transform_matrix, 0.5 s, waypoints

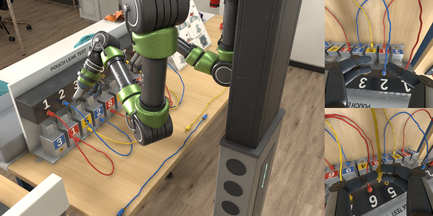R 452 -170 246, 29 36 -89, -7 93 36, 5, tips 0 -10 126, 12 12 131, -12 12 131. L 476 97 257, 29 -7 -95, 10 99 -4, 28, tips 0 23 130, 12 -22 131, -12 -22 131. Base. Camera -337 838 971, 45 -68 -58, -85 -53 -2
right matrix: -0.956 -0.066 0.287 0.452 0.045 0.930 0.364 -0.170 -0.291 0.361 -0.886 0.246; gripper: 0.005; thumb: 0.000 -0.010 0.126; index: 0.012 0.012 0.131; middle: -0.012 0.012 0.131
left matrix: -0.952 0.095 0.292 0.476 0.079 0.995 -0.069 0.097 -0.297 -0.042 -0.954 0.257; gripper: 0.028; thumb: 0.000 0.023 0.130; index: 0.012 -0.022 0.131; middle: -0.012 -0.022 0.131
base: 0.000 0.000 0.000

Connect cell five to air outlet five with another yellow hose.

right matrix: -0.954 -0.107 0.279 0.536 0.008 0.923 0.384 -0.119 -0.299 0.369 -0.880 0.206; gripper: 0.000; thumb: 0.000 0.011 0.108; index: 0.012 -0.009 0.116; middle: -0.012 -0.010 0.115
left matrix: -0.952 0.094 0.291 0.475 0.078 0.995 -0.066 0.102 -0.296 -0.040 -0.954 0.258; gripper: 0.029; thumb: 0.000 0.023 0.129; index: 0.012 -0.023 0.131
